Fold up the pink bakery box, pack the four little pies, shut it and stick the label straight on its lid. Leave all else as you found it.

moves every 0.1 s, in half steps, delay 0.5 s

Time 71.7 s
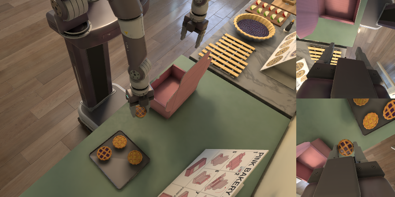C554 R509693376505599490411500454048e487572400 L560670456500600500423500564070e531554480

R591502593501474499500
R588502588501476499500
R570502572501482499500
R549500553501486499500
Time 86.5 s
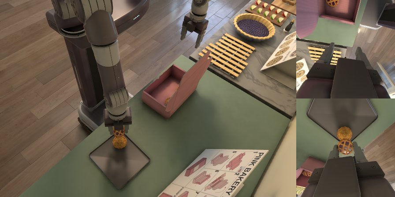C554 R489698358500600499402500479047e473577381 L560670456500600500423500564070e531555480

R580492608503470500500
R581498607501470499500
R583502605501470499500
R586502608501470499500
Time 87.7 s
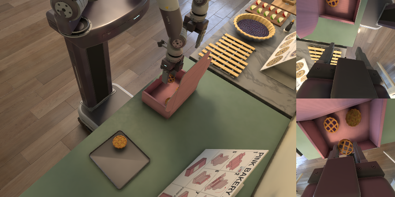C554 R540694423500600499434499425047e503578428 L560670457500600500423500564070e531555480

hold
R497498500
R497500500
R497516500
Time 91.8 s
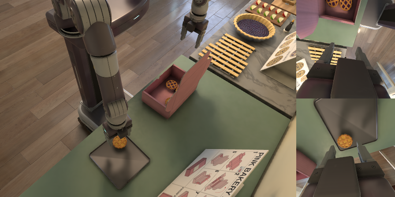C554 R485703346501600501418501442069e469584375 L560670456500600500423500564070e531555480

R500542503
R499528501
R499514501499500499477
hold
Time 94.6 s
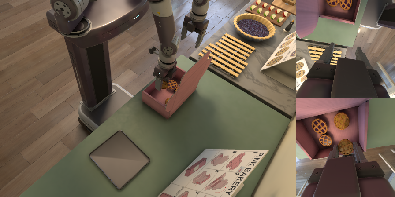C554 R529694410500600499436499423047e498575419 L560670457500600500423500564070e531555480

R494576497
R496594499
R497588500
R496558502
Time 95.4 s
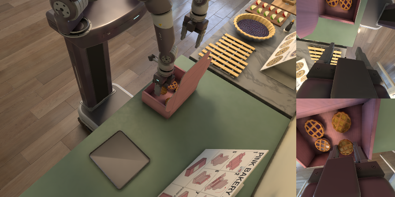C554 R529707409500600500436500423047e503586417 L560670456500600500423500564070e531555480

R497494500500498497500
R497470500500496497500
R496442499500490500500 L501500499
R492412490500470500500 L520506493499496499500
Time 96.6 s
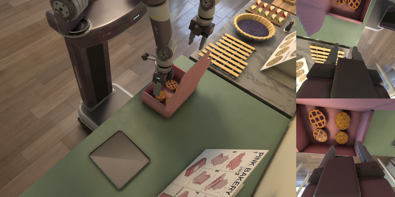C554 R523692402501600500474500404069e493572412 L573675452500600500418500557045e542564475

R550470416507426490470
R557480449509444487500 L500498500
R549488482509462487500 L499498501500500500500
R528494499507480490500
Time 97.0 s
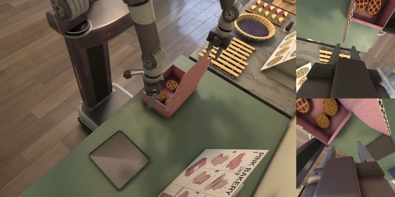C554 R513683378501600501534500406069e483567399 L587678441493599493421499561035e551573473

R509496502
hold
hold
hold
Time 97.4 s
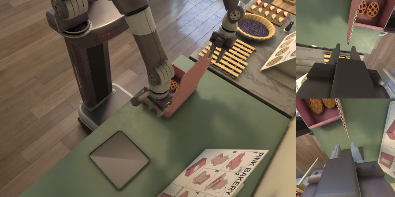C554 R523678364507599509573501432035e483572392 L588678439491599489424500565035e551573473

hold
R524500533 L475498471500498500500
R548498560499502501491 L453498444500498500491
R541498550 L460498452
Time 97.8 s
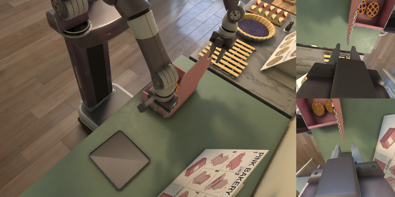C554 R525678364509599511577500436035e484573392 L587678439491599489424500565035e551573473

R520498526501500501481 L479498478500500500481
hold
R502498504501500499500
hold
R500498506500506497500 L494498497500494500500
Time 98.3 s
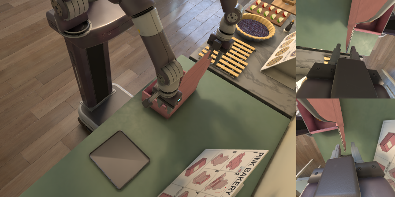C554 R532678371509599510577500436026e488573396 L582678432491599490424500565026e547573468

R494498513500536500500 L486498503500462500500
R485498522500570500500 L475498510500430500500
R484498529500584500500 L466498510501414499500
R486498533500586500500 L465498506501412499500
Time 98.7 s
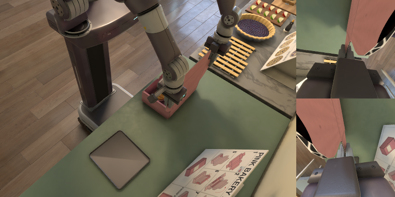C554 R533678372508599511577501436007e488573397 L580678430491599490424499565007e547573468

R492498533500588500500 L466498502500412500500
R497498533499588501500 L467496497500412500500
R502498534499586501500 L469496493500414500500
R504498534500584500500 L468498487500414500500
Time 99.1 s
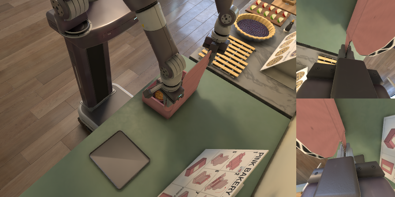C554 R531678375512599507551500414007e486569399 L578678432495599487407500535007e544569469

R507498531500584500500 L471498484500414500500
R510498525500574500500 L477498484500424500500
R505498510500526500500 L490498493500474500500
R495498493501472499500 L505498507500528500500
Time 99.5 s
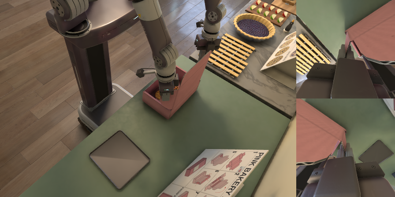C554 R529678381514599498490500401007e486566406 L571678432504599487404500472007e538565468

R491498486501446499500 L513498512500554500500
R489498482500438500500 L515498513500562500500
R492498473500420500500 L523498513500580500500
R496498469500406500519 L529498510500592500519
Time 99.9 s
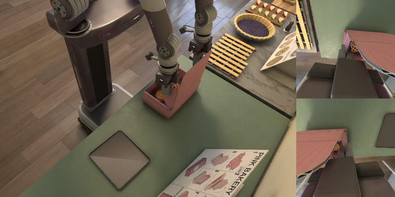C554 R531678386511599492442500419007e488565410 L566678429510599491432500427007e534565465

R499498480500436500500 L519498506500564500500
R498498493499474499500 L507498504500526500500
hold
R492498500 L496498507
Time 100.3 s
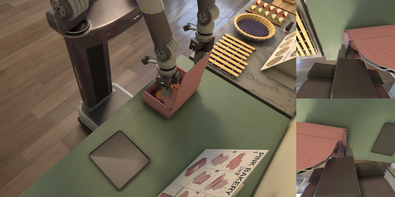C554 R530678384513599496469500405007e487565407 L569678431507599488413500451007e537565467

R469498496500500500500 L496498531499502499500
R446496491503496497504 L498496555496506499504
R441490484506478484500 L506490562485522502500
R451484477509460473500 L514484553472538504500
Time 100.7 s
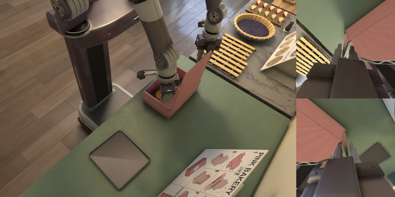C554 R530678379514599502514501401026e486567403 L573678432500599486400499494026e541567469

R471484476508458470500 L517482532468542503500
R491486481509464473500 L515486513472538501500
R499492489505478483500 L510492504484522499500
R498496496 L504496501494508500500
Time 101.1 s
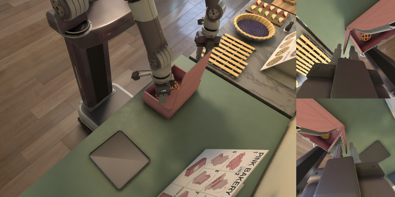C554 R522677378516599504517501401030e479564400 L573677440500599484400499498030e541564476

hold
hold
hold
hold
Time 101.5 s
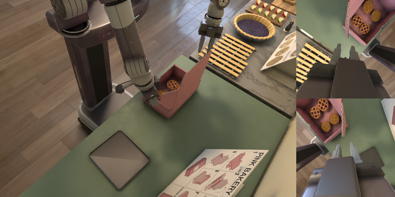C554 R517675374532594515541501409030e472565395 L576675446491594466403499523030e545565484

R499500501
R497500503
R497500503
hold
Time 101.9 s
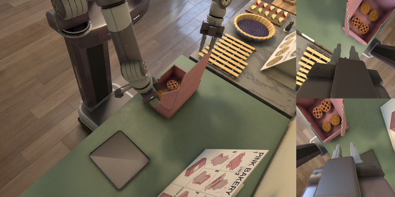C554 R517674373534593517545500410030e471565394 L577674446490593464404500526030e545566485

hold
R510502498503488497500 L504502490499512501500
R524506492505476494500 L512506475493526505500
R543510485508462491500 L524514459488540508500
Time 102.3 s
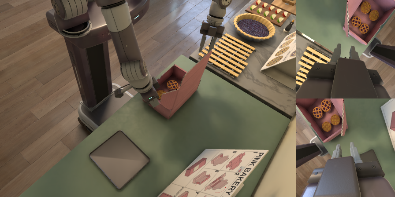C554 R517675373534593517545500410030e471565395 L577674446490593464404500526030e545566485

R556512483511452488500 L532516450485550508500
R549512485511456488500 L526514456488546508500
R534508493507470490500 L514508467490532505500
R522500512504484493500 L495502473492516503500
R518496530505496494500 L473498476492506503500
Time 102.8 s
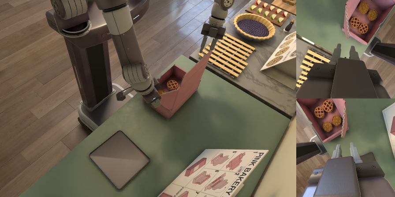C554 R520675372534591524555501416030e474571390 L578675442483591463408498539030e550571482

R516496539505500494500 L464498478493500505500
R515500540505500494510 L462500479493500505509
R516500539507500493500 L465500476492500506500
R519500536508502494500 L469500475492498506505
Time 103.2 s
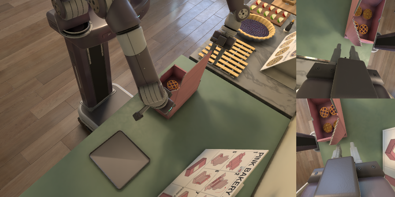C554 R530678369531587538575502434030e479579385 L584678434468588464422498562030e556580479

R520500532508502494500 L473500476492498506500
R520500526510500492494 L478498477490500508495
R516498512507500493500 L491498481493500507500
R513498501505500494484 L502500486495500506482
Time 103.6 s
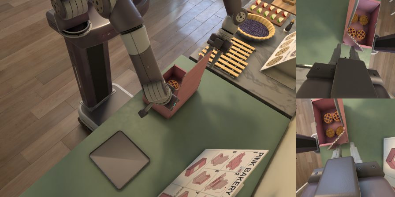C554 R533678376533585542577501436038e481580387 L577678429465585460424499565035e555581476

R511500494 L507500490
R510500492501500499491 L507500493497498500491
R506500497500502500491 L504500496499498499491
R500500500500502500497 L500500500500500500497
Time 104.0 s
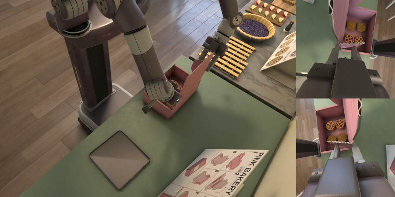C554 R538678383538580547577501436034e483582388 L572678423460580455424499565035e555583474

hold
L497500503500500500503
R492500506 L492500509
R486498509 L489498512
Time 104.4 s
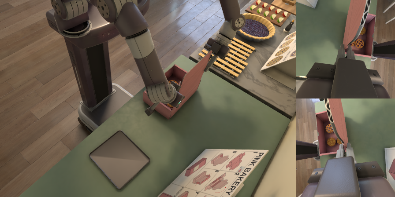C554 R540678381539578549577501436010e484584387 L573679421459578453424499564010e556584474

R488498508 Le508482497
L496498504
Le508490494
hold
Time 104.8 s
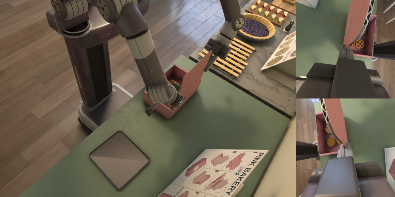C554 R540678381540578549577501436006e484583388 L573679421459578453424499565007e556584474

hold
hold
R496498502 L497498503500500500497
R494498500499500501525 L497496506501500499524
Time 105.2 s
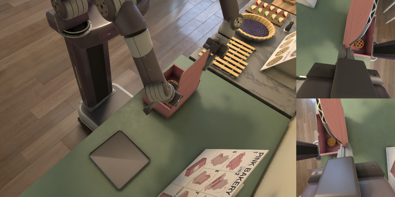C554 R539678383540578548577501436006e483582388 L572679422459578453424499565007e556582474

R486498495496500504500 L502496515506498497500
R475496486492500506528 L510496525508498494521
R469494475490500508500 L523500531510500492500
R466488466486500509500 L534510531507500493500
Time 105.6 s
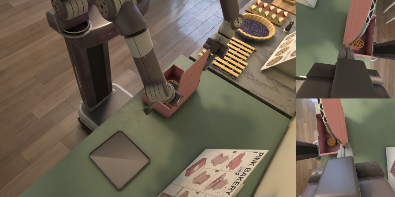C554 R539678382539578548577501436006e483582388 L572679422459578453424499565006e557582473

R463464466472502515500 L545538513
R463436472460502520528 L546568488498500496460
R467412483450502525500 L524592465494498497460
R473400494446502527500 L495598449492496500475
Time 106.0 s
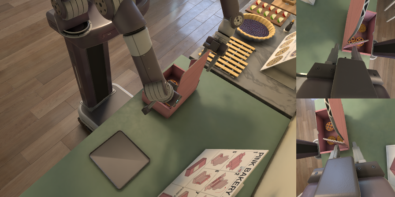C554 R535678380537581545576501436042e481580388 L574678426461581456423498564042e556580475

R487398505448504518500 L477582454492496500500
R506398514455504508500 L473558464493498499500
R535406532469502493500 L481530480
R563422549481498482500 L493510493
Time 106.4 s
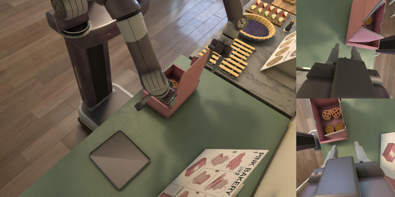C554 R529671374529591530576497435070e478570393 L582686427464583458424499564025e561589475

R580450570490496478500
R586478587500494479500
R587496595505494480500
R588504596505494483500 L497498500
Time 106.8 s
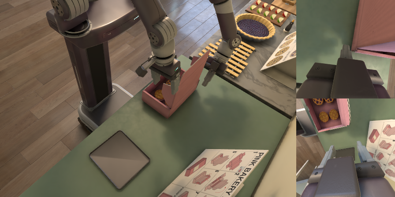C554 R526650374518598494575483436070e471553411 L579704418463580453423502563000e562605469

R588508599505494483500
R585506597506494481500
R567504578506494484500
R547502556504496490500
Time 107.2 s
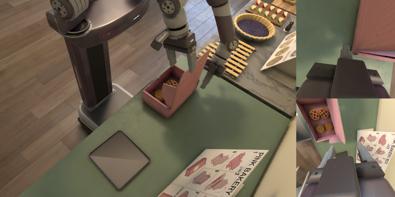C554 R544639390533594487572466440070e472549422 L579705417464580452422503563000e562606469

R523502531503498494500
hold
hold
hold
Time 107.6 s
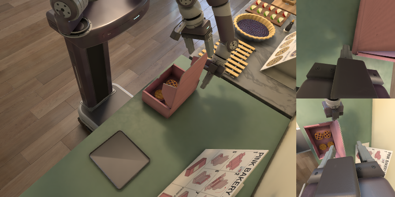C554 R563641410544589491570459441070e480553428 L579705417464580452422503563000e562606469

hold
R497498500
R496498499
hold
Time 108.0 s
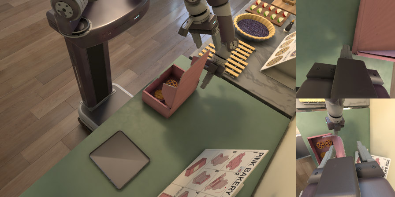C554 R568641415547588492569458441070e482555429 L579705417464580452422503563000e562606469

hold
hold
R496536504 L488498510
R493570510500500497500 L477496519
R488574513500498492500 L480496517
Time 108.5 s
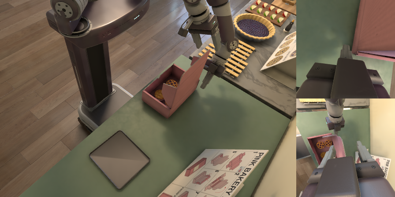C554 R567641415547588493569458442070e481554429 L579705417464580452422503563000e562606469

R484558512498496485475 L488498508
R486534509492492473500 L494498503
R492516506488490462460
R493510505484486453471
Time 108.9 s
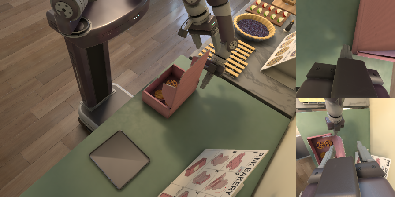C554 R567646416547588493569458441070e484557429 L577705419464580452422503563000e562604469

R494512503478486447490
R496512502472484445492
R497514500468484446500
R497514500466486448495
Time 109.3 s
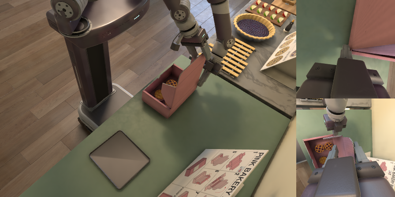C554 R566656417557582492566449445045e484560429 L575705420464580452422503563000e561603470

R496512502464490448500
R494512503462492449500
R493516502465494455500
R487528505482496475497
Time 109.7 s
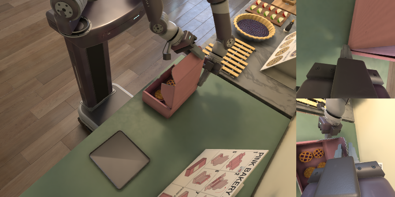C554 R564659419586550488544417464010e487570429 L575705421464580452422503563000e561603470

R483542509500498497522
R483552509505498510500
R492542503505498507517
R494538500
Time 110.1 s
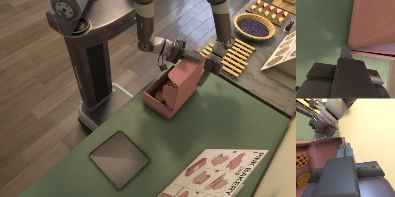C554 R564661419598513487512401491008e494589429 L575705421464580452422503563000e561603470

R497526500505500510500
R489508506512500519500
R481486512521500530504
R478458518529502543500
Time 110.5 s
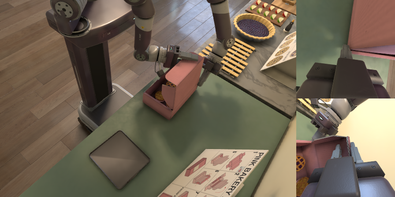C554 R562666421599505488505400495033e495596429 L575705421464580452422503563000e561603470

R478430521536504549500
R478426518538508553500
R486436509535512556500
R504450498530516559500
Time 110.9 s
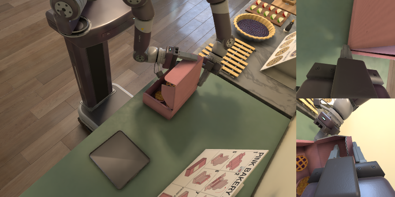C554 R560668422599511489510401490049e494591430 L575705421464580452422503563000e561604470

R518464489523516561500
R526470486520518561500
R526476483518518560500
R529494483514516559500
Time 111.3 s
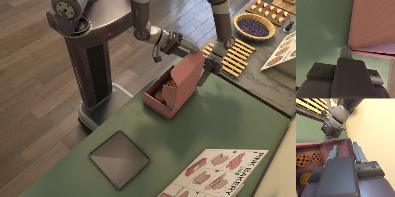C554 R557656425591541492537412469048e483567432 L575705421464580452422503563000e561603470

R530514482510514558500
R526526486508510548500
R519530491504506534500
R500536503502504515500
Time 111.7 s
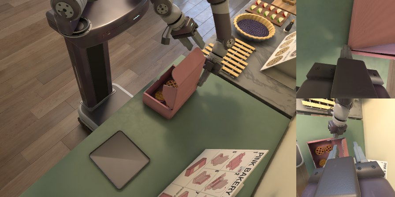C554 R560648423564577494564443449048e476554432 L575705420464580452422503563000e561603470

R481542515502502504500
R462542530502500504500
R451538539502500507500
R447542544502500515500
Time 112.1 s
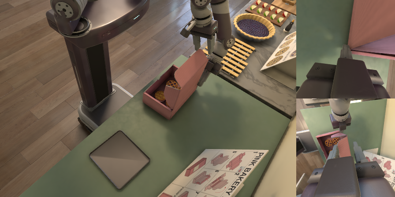C554 R567650420525597497575479437048e494563429 L575705420464580452422503563000e561603470

R445550542504502522500
R448558542503502524500
R450570541502500521500
R455586535
